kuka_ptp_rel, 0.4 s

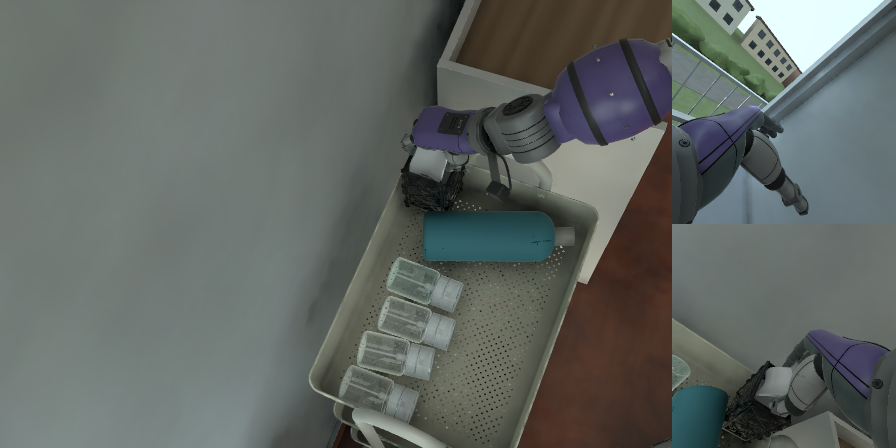R joints -33 56 25 95 14 -39 67, 270 -627 858, 7 -17 -98, 68 -72 17, 30, tips 15 16 124, 15 78 125, 6 44 74, -10 40 66. L joints 46 -14 -15 131 -9 -85 87, 515 15 1304, 65 -74 -15, -74 -67 7, 96, tips 15 12 123, 21 -106 124, 4 -106 125, -13 -107 122. Torso joints 516. Camera 483 -109 1979, -3 -39 -92, -92 37 -12

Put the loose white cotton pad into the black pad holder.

R: PTP_REL {A1 -0.88, A2 -0.45, A3 0.87, A4 1.19, A5 -0.17, A6 -0.56, A7 -0.03}
R: GRIP(40.6)
R: SET_thumb({thumb_x -0.2, thumb_y -6.4, thumb_z 0.0})
R: SET_index({index_x 0.1, index_y 6.1, index_z 0.0})
